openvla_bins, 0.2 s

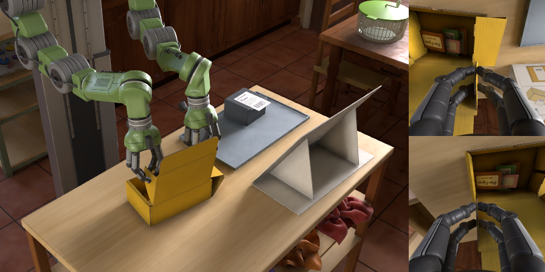R -153 106 1382, 7 89 46, 85 -29 43, 0, tips 18 -7 146, 18 7 146, -18 8 146, -18 -6 145. L -1 45 1473, 9 88 46, 77 -36 53, 0, tips 18 5 146, 18 -9 146, -18 -7 146, -18 6 146. Base. Camera 1068, 3 -81 -59

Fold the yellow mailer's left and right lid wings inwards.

128 127 128 128 128 128 0 128 128 128 128 128 128 128 128 128 128 128 128 128 128 128 129 128 128 1 128 128 128 128 128 128 128 128 128 128 128 128 128 128 128
